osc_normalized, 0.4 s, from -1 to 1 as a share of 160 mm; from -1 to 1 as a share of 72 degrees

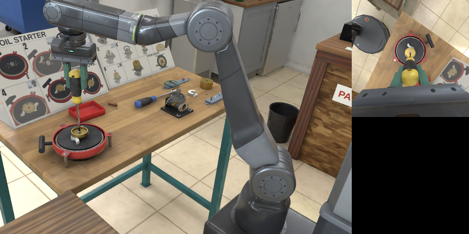R 583 257 230, 0 0 -100, 80 60 0, 31. Base. Camera -216 750 669, 56 -66 -50, -73 -68 8

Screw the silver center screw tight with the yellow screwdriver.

[-0.010, -0.005, 0.000, 0.001, 0.000, -0.266, 0.60, 0.000, 0.000, 0.000]
